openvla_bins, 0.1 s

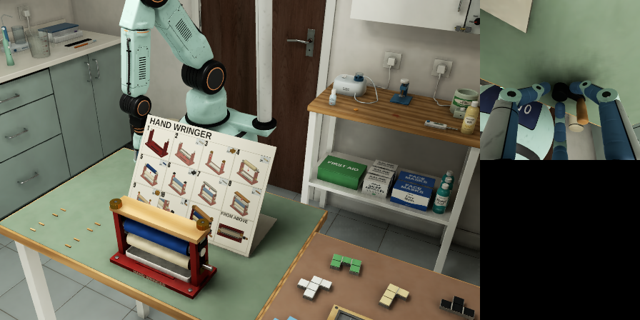R -300 12 1565, 10 74 67, -86 -27 43, 35, tips 0 -26 146, 22 13 146, -22 13 146. Base. Camera 816, 1 -87 -50

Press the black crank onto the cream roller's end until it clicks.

128 128 128 128 128 128 32 128 133 128 124 126 128 132 126 128 128 128 128
